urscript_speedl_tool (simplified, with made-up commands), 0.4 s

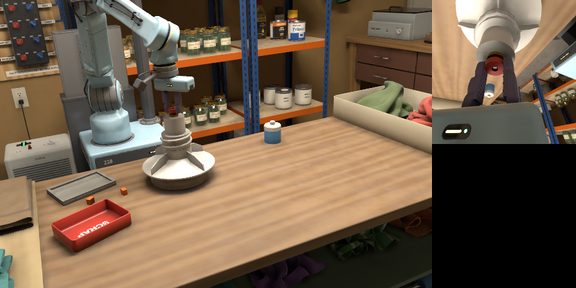R -149 311 1087, 0 100 0, -89 0 46, 25. Base. Camera 521, -2 37 93, 100 6 0

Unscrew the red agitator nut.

speedl(in_tool([0.008, -0.002, 0.000, 0.00, 0.00, -0.60]), a=5)
rq_move(203)
set_base([0.000, 0.000, 0.000])
